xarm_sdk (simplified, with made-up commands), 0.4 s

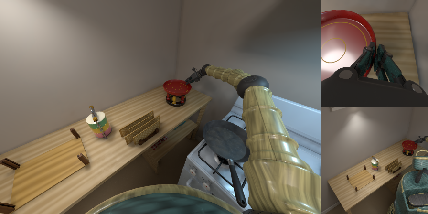R 1104 -433 185, 53 44 -73, 37 -89 -27, 9. Base. Head -8 40. Camera 136 -13 701, 76 -11 -64, -14 -99 0
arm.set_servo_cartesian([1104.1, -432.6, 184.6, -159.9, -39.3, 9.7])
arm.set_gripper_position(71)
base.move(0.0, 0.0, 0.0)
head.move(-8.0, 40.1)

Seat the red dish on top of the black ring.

arm.set_servo_cartesian([1103.2, -432.3, 174.2, -158.8, -39.1, 8.9])
arm.set_gripper_position(0)
